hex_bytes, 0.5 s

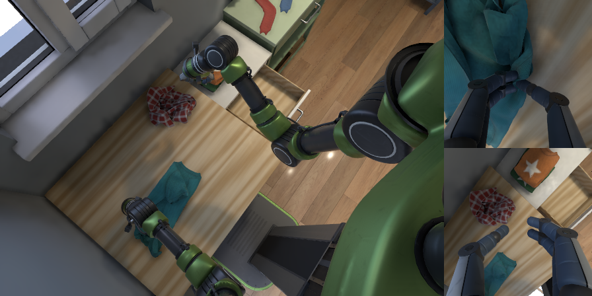R -62 865 512, -4 97 25, 99 0 17, 30, tips 0 -24 146, 12 23 147, -12 23 147. L -282 1141 71, 5 100 -1, -95 5 32, 0, tips 0 6 140, 12 -7 143, -12 -7 143. Base. Camera 1918, 3 96 28, 100 -3 0

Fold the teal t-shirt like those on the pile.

800800800800800800C348008008008008008008008008007FE7D9819800800800FFF8007E77F68008117FA8008227FE800800800
